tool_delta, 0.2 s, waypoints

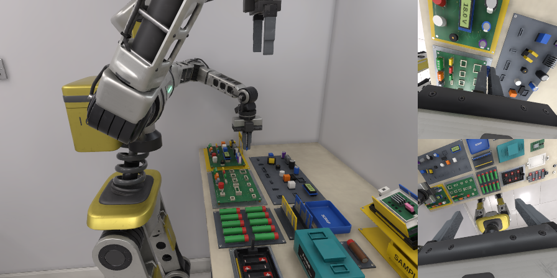R 123 26 660, 0 100 0, 3 0 -100, 110. L 142 417 1012, 0 100 0, 100 -1 9, 5. Base. Camera 523, -1 35 94, 100 3 0

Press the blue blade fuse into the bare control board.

R500500500 L453460501501499500495 B500500500
